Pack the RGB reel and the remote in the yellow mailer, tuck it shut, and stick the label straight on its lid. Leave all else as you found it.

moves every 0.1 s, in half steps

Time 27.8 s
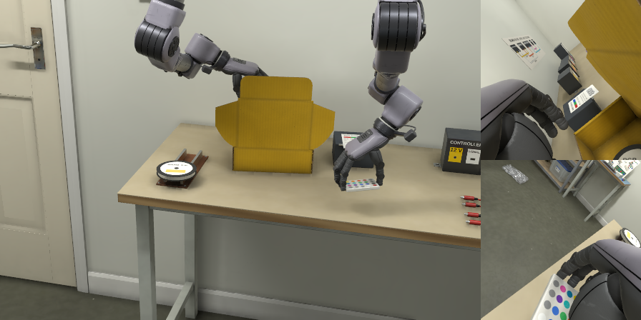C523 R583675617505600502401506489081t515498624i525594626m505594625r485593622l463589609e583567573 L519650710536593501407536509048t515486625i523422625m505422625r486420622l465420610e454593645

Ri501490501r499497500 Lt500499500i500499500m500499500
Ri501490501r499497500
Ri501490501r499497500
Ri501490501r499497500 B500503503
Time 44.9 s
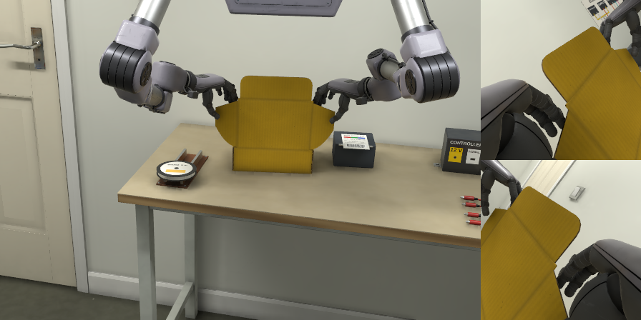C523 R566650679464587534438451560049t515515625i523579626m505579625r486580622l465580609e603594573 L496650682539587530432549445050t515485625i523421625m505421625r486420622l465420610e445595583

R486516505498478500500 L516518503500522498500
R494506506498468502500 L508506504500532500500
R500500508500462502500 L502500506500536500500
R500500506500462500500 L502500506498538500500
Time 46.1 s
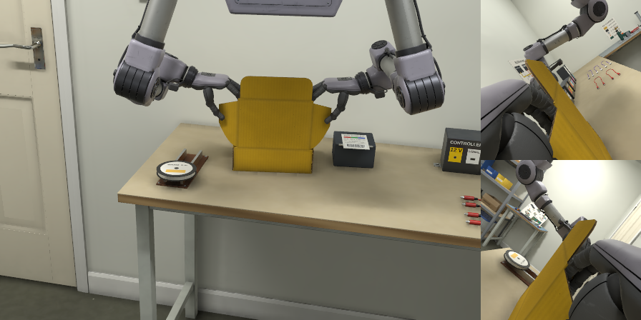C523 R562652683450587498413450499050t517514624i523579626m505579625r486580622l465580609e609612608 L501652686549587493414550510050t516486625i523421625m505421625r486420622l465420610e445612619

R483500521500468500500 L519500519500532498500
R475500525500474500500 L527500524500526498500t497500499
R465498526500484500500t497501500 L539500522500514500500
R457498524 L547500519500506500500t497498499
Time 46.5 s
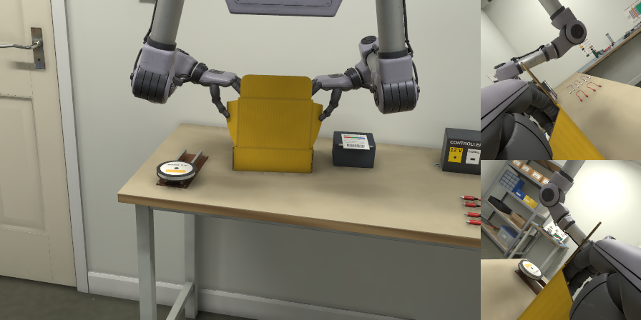C523 R558652688451586488415450483053t514511624i523579626m505579625r486580622l465580609e597617621 L506652690547587484417550525053t514489624i523421625m505421625r486420622l465420610e454616630

R455500514t498504500 L547500511t498496500
R458500506t499506500 L542500502t499495500
R478494505 L522494501
R500488506t501502500i500498500m500499500r500498500l500498500 L498488504t501498500i500502500m500502500r500502500
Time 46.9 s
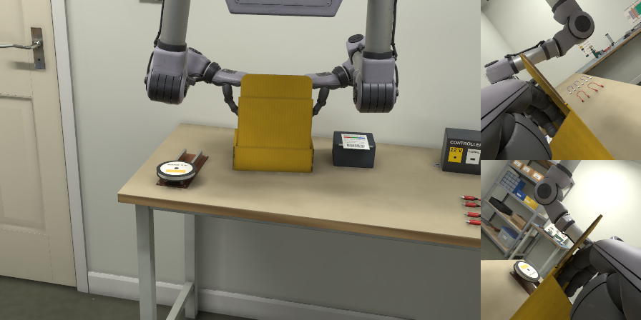C523 R550651689451586488415450482052t513512624i523579626m505579625r486580622l465580609e587618624 L513652691547587483417550526052t513488624i523421625m505421625r486420622l465420610e461617632

R522478507t502501500i499495500m500495500r500495500l501495500 L479478509t501499500i500505500m500505500r500505500l501504500
R534470506t502500500i499491500m500492500r501492500l502492500 L467470510t501500500i499508500m500509500r501508500l501507500
R534464502500500502500i499490500m500490500r501490500l502490500 L466464506i499510500m500510500r501510500l502509500
R530462496500502504500i499489500m500489500r501489500l502490500 L468462500500498496500i499511500m500511500r501511500l502510500
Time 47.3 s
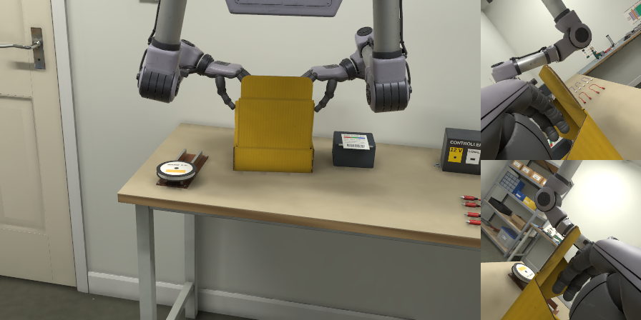C523 R556645691451586488415450482045t515511624i523571626m505571625r487572622l467571609e597617624 L507645693547587484417550526044t515488624i523429625m505429625r487429622l467427610e455616633

R529474486499508510500i499489500m500489500r501489500l502490500 L468474490499492490500i499511500m500511500r501511500l502510500
R531490476499514518500i499494500m500490500l501495500 L467488480497486484500t500498500i499506500m500505500r501506500
R532504470499518524500i499494499m500495500r501494500l501495500 L467504472495482478500t501490500i500502499m500500499r500505500l501506500
R532512468498520528500t500504500i500498499m500501500r500496500l501496500 L466512470495480474500t501481498i500505498m500502498r500504500l501505500
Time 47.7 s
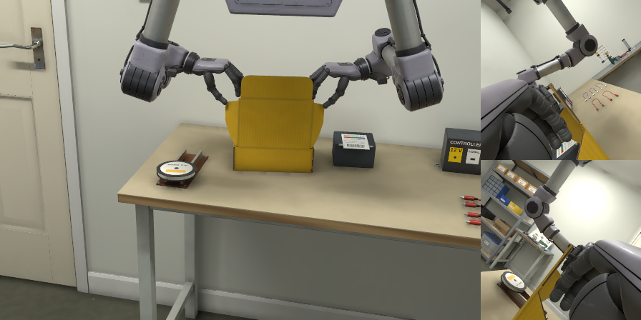C523 R563642686440580493421440490032t515512624i522560626m505559625r488561622l469562609e615611616 L501642689559580487422560517032t515485624i522439625m505438625r488439622l469437610e446613626

R532512466498522528500t500510500i500495499m500500499 L464514470498478472500t500498500i500502500m500502500r500501500l501502500
R532514468499522526500t500505500i500499500m500498500 L466514470497478474500t500501501i500502501m500503501r500502500l500502500
R527518473501518520500t500505500 L473518476497482480500t500501501i500501501m500503501
R517522483501514514500t500505500 L483522485499488486500t500493500
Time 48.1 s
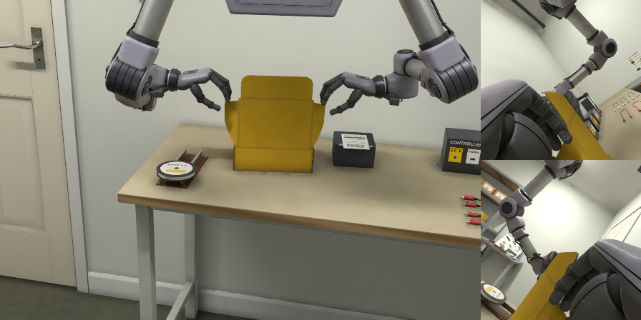C523 R569644680426567503433426502024t515519624i521557625m505558625r488558622l469559609e628603607 L494645683574567496433574504023t515479625i521441625m505441625r488442622l469441610e440609616

R504526492499508510500t500509500 L494526492498494492500t500490500m500502500
R494528498t500511500 L504528496t500489500
R484518501t500511500 L514518499t500494500
R478508501t500507500 L522506499t500494500
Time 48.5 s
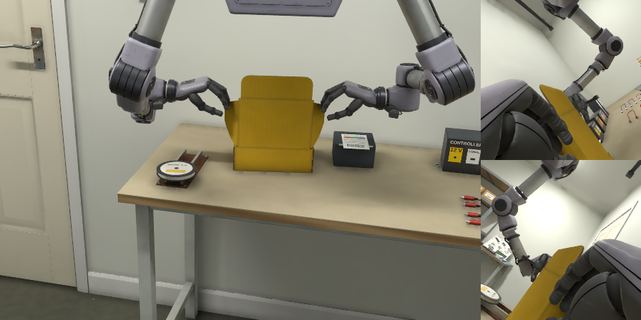C523 R568649679423564505436423504012t515531624i521558625m505558625r488558622l469559609e625604606 L495649682577564498436577502010t515467624i521442625m505443625r488442622l469441610e443610615

R476502501t500506500 L524502499t500493498i500504499m500502499
R480500501t500507498i500496499m500498499 L522500499t501486495i499508497m500504498
R488498501t501514495i499492498m500496499 L512500501t500499500i500499500m500499500
R496500500t500500501i500500501m500500501 Lt500504502m500498501
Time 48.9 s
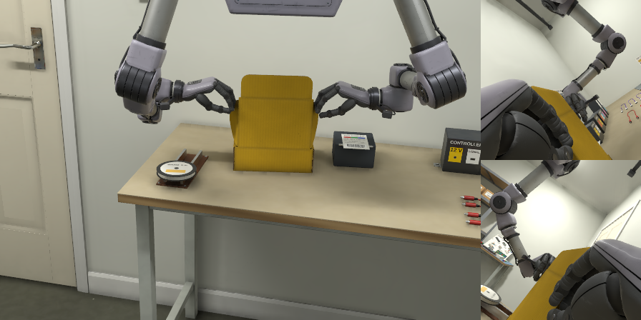C523 R564649679423564505436423504000t515541622i521554624m505556624r488556621l469559609e621606606 L499650682576564497436577502000t515458622i521446624m505445624r488444621l469441610e446611615

R498500500t500496502m500502501 Lr500498500
hold
Rr500503501 Lr500497501
R498500502i500501500 L502500500
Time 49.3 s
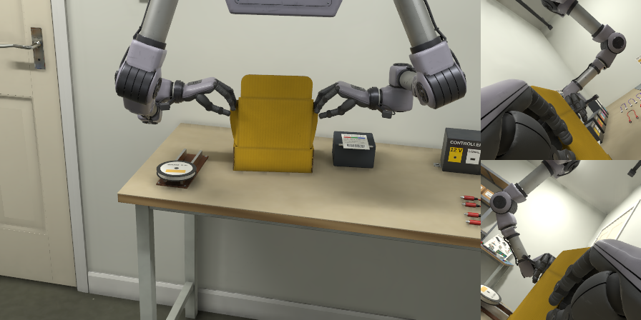C523 R564649679423564505436423504005t515537624i521557626m505557625r488556621l469559609e621606605 L499650682576564497436577502006t515464624i521442625m505443625r488443621l469441610e446611615

R494500504498498500500 L508500500498498500500
R490500507496498500500r500503501 L514500503
R488502507496498500500r500503501 L514500503496498500500r500497501
R486502507496498500500m500504502r500503501 L516502501496498500500m500497501
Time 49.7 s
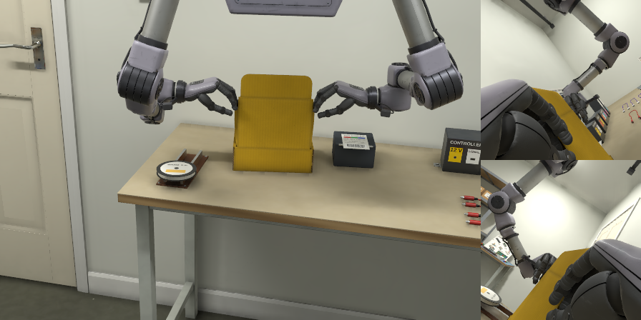C523 R563649680423564503436423505003t515537624i521558626m505553623r488557622l469559609e619607607 L501650682577564497436577500004t515464624i521442625m505447624r488443621l469441610e447612614

R484502505496498500500 L516502499496498500500m500495502
R484502505496498500500m500509504 L518502499496500500500m500491504
Rm500512505r500504501 L516504499m500488505
R486506505496500500500m500514506 L514506501496500502500m500485506
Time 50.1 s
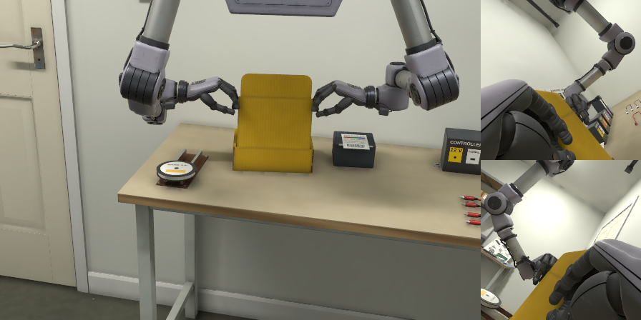C523 R562649681423564501437423507001t515537624i521558626m505549621r488556621l469559609e618608608 L502649683578563497437578497002t515464625i521442625m505452621r488444621l469441610e449612614

R487508511490500501500m500516506 L512510509490500501500m500483507r500494502
R489512521482500501500m500518507r500505501 L513512519482502501500m500481508
R488516535472500500500m500519507 L514516531472500500500m500480508r500495502
R488518541466502502500m500520507r500504501 L514520537466498502500m500479508r500495502
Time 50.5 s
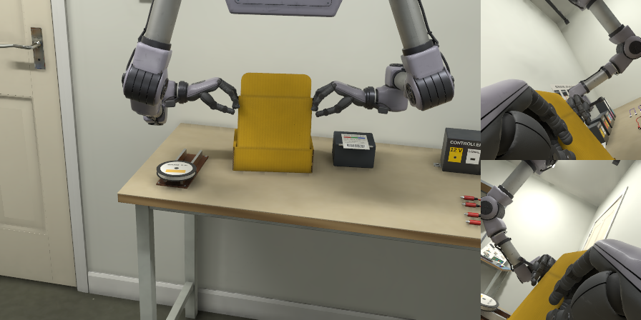C523 R562650686421561494439423517002t515537624i521558626m505551622r488558621l469559609e616610613 L502650687579561490438577486003t515464625i521442625m505450622r488443621l469441610e450613619

R488522541464508502500m500520507 L514524539464494502500m500478508
R488526539466512498500m500521507 L514526537466488504500m500478508
R490526536468516496500m500522508r500502501 L514528533470484506500m500478507
R490526534472520494500m500522507r500501501 L512528531473480509500m500478506
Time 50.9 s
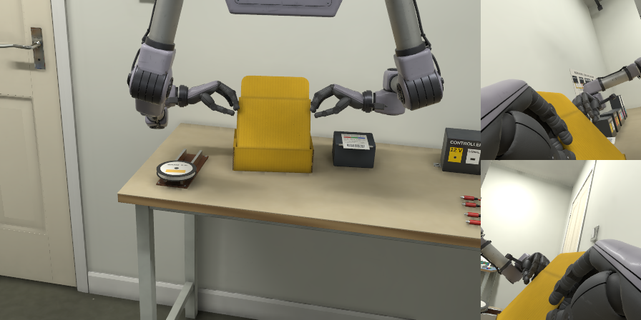C523 R563655694420558487442430542004t515537624i521558626m505554624r488561622l469559609e613613620 L502655696580558483440570462005t515464624i521442625m505446625r488439623l469441610e452615626

R490524528485526489500r500498500 L513526527487476511500m500478506r500501500
R491522524501530484500m500520505r500497499 L511522521501472516500r500503499
R491520518513528483500m500519505r500497499 L509522517513472517500r500503499
R491522518519526483500 L509524517521472517500r500502499
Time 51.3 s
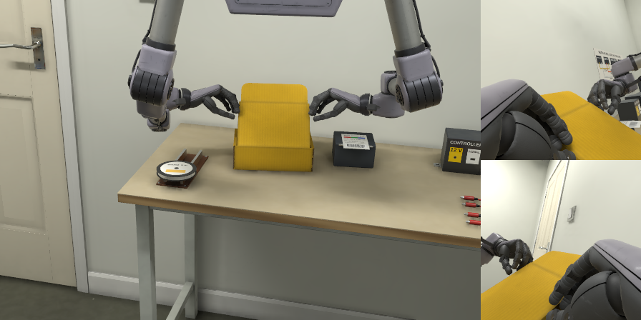C523 R563660700424565502447436555007t515537624i521558626m505560626r488559622l469559609e611612615 L502660701576565498444564448008t515464624i521442625m505440626r488441622l469441610e453615621

R491524518523524483500m500516505 L509524519525476515500
R491526516527522483500m500514505 L509526517527478516500m500486504
R491528516529520484500m500512504 L509528513529480516500m500487504
R491528514529516484500m500511504 L511528511529484514500m500489504
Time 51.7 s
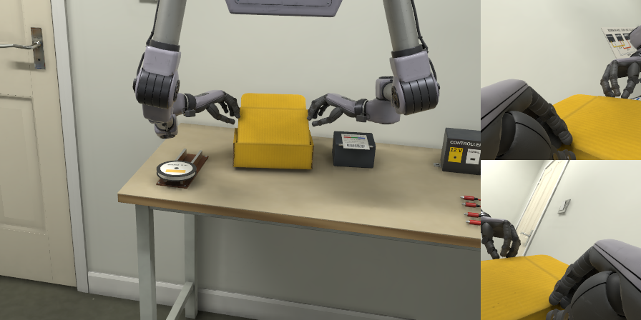C523 R563665704435571527448432551008t515537624i521558626m505563627r488558622l469559609e607612609 L502665706566571524445568451009t515464624i521442625m505437627r488442622l469441610e457614615

R491524510525512487500m500509504 L509524511525488511500m500490504
R492518508519508491500 L510516509518492507500m500492503
R492512504516502495500m500507503 L506492504510498505500m500492503
R490508501516498497500 L506468504504506504500m500493503
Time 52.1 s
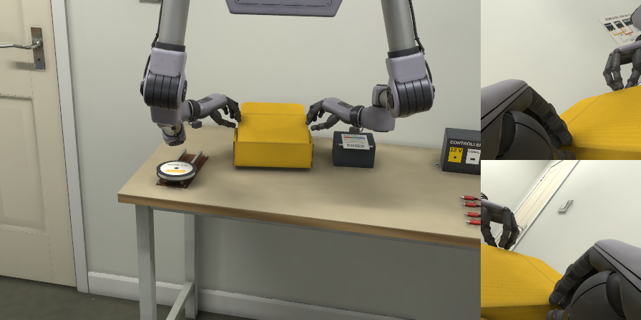C523 R562669706442570542446428544009t515537624i521558626m505565629r488558622l469559609e604613608 L503667708560570537444571458011t515464625i521442625m505434628r488442622l469441610e461615613

R490508501520496497500m500503501 L519466519499516510500m500501500
R490508501522496495500m500500501 L536474536497524514500m500510497
R494508502520496495500m500498500 L550478547497530516500m500510496
R494506500514498497500m500497499 L553480547497532516500m500507497
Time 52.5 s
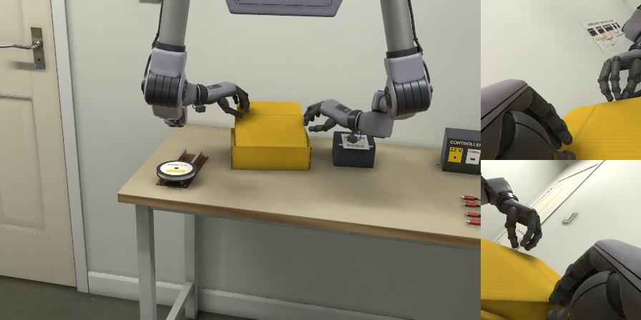C523 R561670707443564551443424531010t515537624i521558626m505565629r488558622l469559609e603613610 L510661714559576527431565467008t515464624i521442625m505440627r488442622l469441610e461616622

R496504500508498498500m500497499 L553482547495532518500
Rm500496498 L552484547495530518500
Rm500495497 L546488545495528514500
Ri500500499 L540494540497524512500
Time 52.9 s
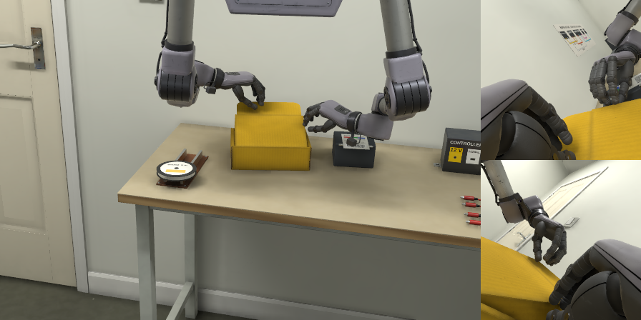C523 R560670707443562553442423528007t515537624i521558626m505560627r488558622l469559609e603614610 L522658723553584512418554482007t515464625i521442625m505442625r488442622l469441610e467618641

Rm500497498 L524512531498514508500
R498500496t500498500i500501500m500500499r500501500l500502500 L511528525
R497488482t500495500i500505500m500504500r500505500l499505500 L503536522500502500500
R494478466498498500500t500491500i501508500m500508500r499508500l499507500 L501538520t499501500
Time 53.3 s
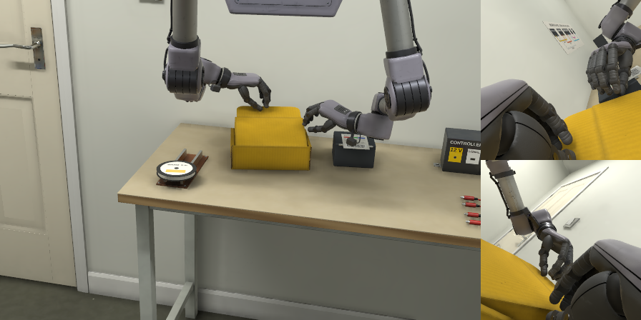C523 R560669705443562553442423528009t515535624i522559625m505559625r488560622l469561609e603613608 L525663729551586507415551488006t516463624i521442625m505442625r488442622l469441610e470617651

R476484455492490500500t500490500i501509500m500509500r499509500l498508500 L501540516
R452494455488484501500l499506500 L499540510
R438500459486482501500 L497538510
R436504458486480501500t500499500 L499534510t498502501
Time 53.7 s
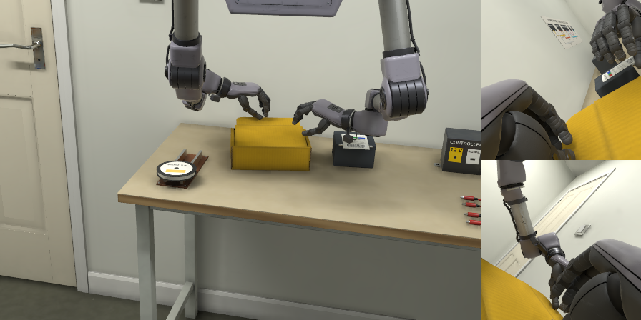C523 R551667695438566542439426528028t515525624i522568625m505568625r487568622l467569609e597612602 L525672732551586507415552488005t516462624i521442625m505442625r488442622l469441610e471615657

R436504458484480501500 L502520506t498503501
R436504460484480501500
R444504465488482499500
R457504474490486499500
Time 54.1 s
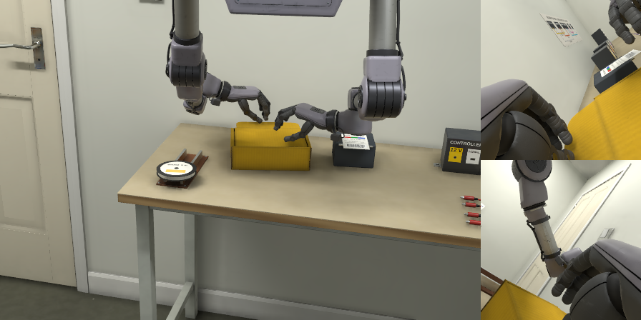C523 R537668686433570526436428527028t515525624i522568625m505568625r487568622l467569609e584613600 L525674733551586507415552488005t514462624i521442625m505442625r488442622l469441610e472615659

R477502485494492500500 Lt500504501
hold
hold
R500500500 Lt500504501
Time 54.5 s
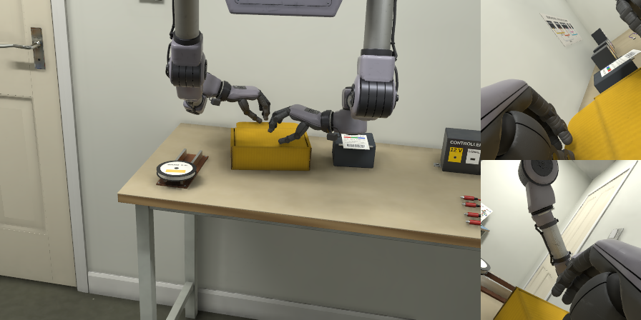C523 R534669684432570521434429526028t515525624i522568625m505568625r487568622l467569609e581613600 L525674733551586507415551488005t515463624i521442625m505442625r488442622l469441610e472615659

R498502502 Lt500505501
R496508508500496500500
R491516516500492500500 L498504500500500502500
R491518514500492500500 L492512506500496508500
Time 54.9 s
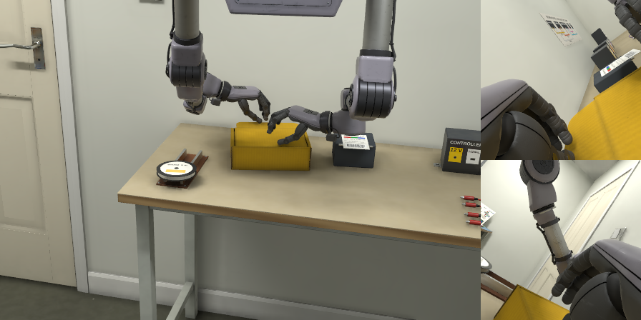C523 R533671685432570519434429524028t515525624i522568625m505568625r487568622l467569609e580614604 L525674733550586507415551488005t515463624i521442625m505442625r488442622l469441610e472615659

R496516506 L485522509497494514500
R500512502 L486530507497496520500t500506501
R500506500 L488534505497498522500t499508502
Rt499495501 L492538500497500524500t498510502
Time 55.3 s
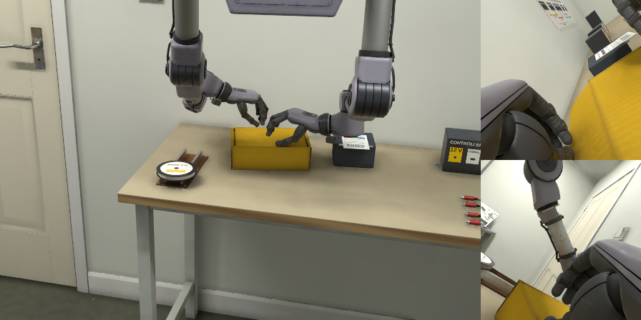C523 R533672686431570518433429523024t517529624i522568625m505568625r487568622l467569609e581615606 L522679735539592507410540484002t516459623i521442625m505442625r488442622l469441610e471614660

Rt498494501 L498540496495504524500t498512503
Rt498493501 L502534508489508521500t499512503
Rt498492501 L503524526483510519500t500511503
Rt498492501 L500506534481508511500
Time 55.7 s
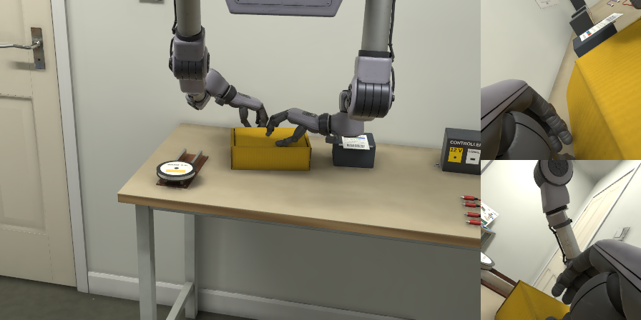C523 R533672686431570518433429523024t516529624i522568625m505568625r487568622l467569609e580615606 L521686737524597498404524486013t514470626i521442625m505442625r488442622l469441610e473611669

Rt497491501 L500494530486506505500t501497499
L499494516492504502500t501493499
Rt497490502 Lt500493499
L500498500t500496499
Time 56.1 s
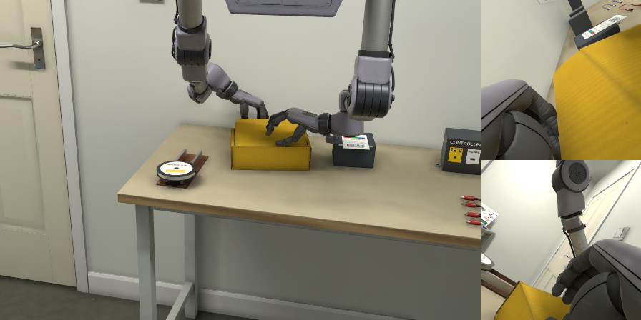C523 R533672686431570518433429523025t516529623i522568625m505568625r487568622l467569609e580615606 L521686741522597490403521488008t515466625i521442625m505442625r488442622l469441610e474606679

Rt497489502
Rt497488502
hold
Rt497487501
Rt497486501
L500500502
Rt496485502
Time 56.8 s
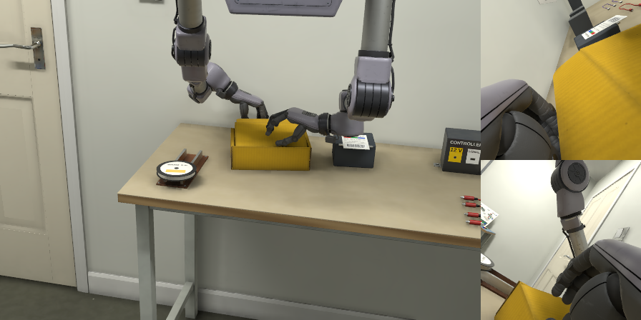C523 R533672686431570518433429523025t515528624i522568625m505568625r487568622l467569609e580615606 L521686741522597491403521488007t515464624i521442625m505442625r488442622l469441610e474606679

L500498502
R500506500500500500500t496484502
hold
L500494500
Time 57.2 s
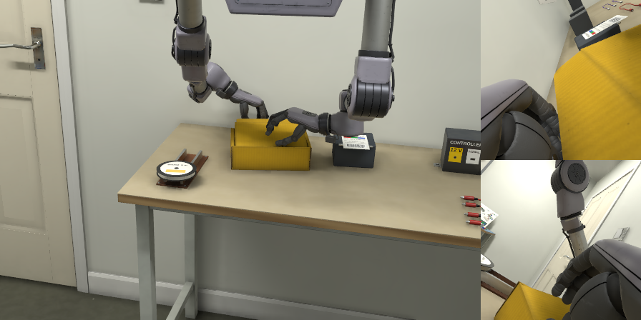C523 R533672686431570518434429523025t515528624i522568625m505568625r487568622l467569609e580615606 L521685741522597491403521488007t515464624i521442625m505442625r488442622l469441610e474606679

Rt496483501 L500482504
L500474506
Rt496482501 L500472506
R500508498 L500478498
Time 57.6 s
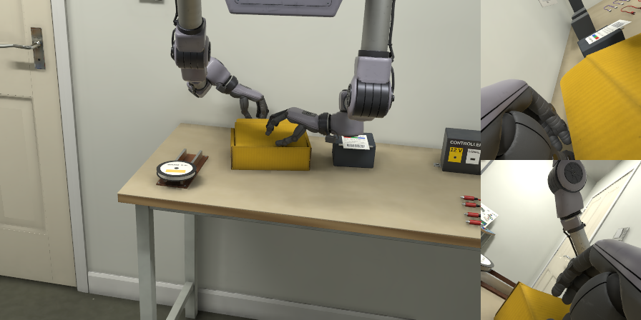C523 R533672686431570518434429523026t515527624i522568625m505568625r487568622l467569609e580615606 L521680742522597491403521488007t515464624i521442625m505442625r488442622l469441610e473608677

R500506496t496482501 L501490488
Rt496481501 L501496482
L501500482
L501500484
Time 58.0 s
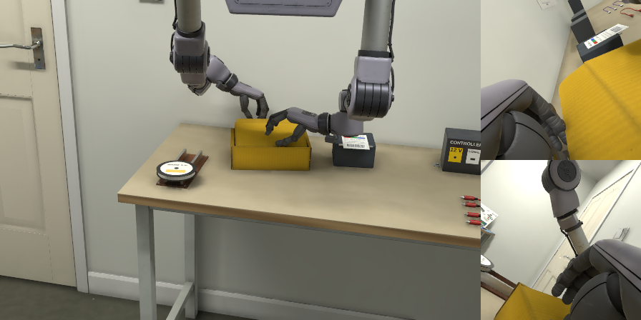C523 R532672686431570518434429523027t515526624i522568625m505568625r487568622l467569609e580615606 L521679740522597491403521488007t515464624i521442625m505442625r488442622l469441610e473610672

R502506496 L501502478
Rt495481501 L500504472498500500500
R500508496 L500502470
R500508498 L502502468i500501500
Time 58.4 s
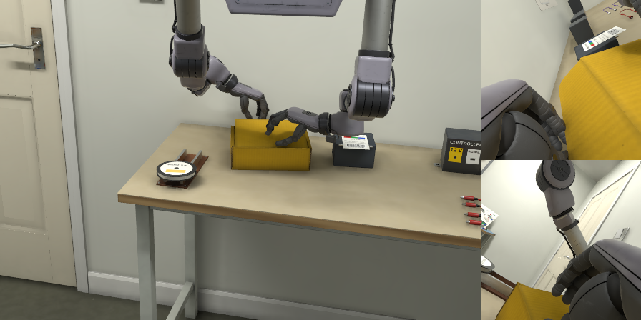C523 R533671685431570518434429524027t518526624i522568625m505568625r487568622l467569609e580614605 L521678736522597491403521487007t515464624i521442625m505442625r488442622l469441610e473612668

Rt492481501 L502500466
R500508502t491481501 L500498462
Rt490481501 L500492462t501499500
R500508498t491480502 L500490464498498496500
